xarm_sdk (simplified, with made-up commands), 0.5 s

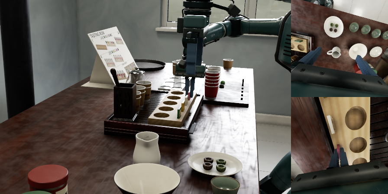R 459 -123 86, 0 0 -100, 100 0 0, 6. L 381 387 301, 0 0 -100, 0 100 0, 110. Base. Camera 264 1299 476, 24 -93 -27, -97 -26 2
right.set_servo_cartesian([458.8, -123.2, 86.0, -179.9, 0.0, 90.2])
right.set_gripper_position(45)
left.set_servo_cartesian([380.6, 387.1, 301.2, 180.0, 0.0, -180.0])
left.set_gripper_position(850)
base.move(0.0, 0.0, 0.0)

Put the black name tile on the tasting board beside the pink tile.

right.set_servo_cartesian([457.8, -123.0, 84.0, -179.9, 0.0, 90.1])
right.set_gripper_position(184)
left.set_servo_cartesian([380.8, 387.0, 300.9, 180.0, 0.0, -180.0])
base.move(-0.1, -0.1, 0.0)
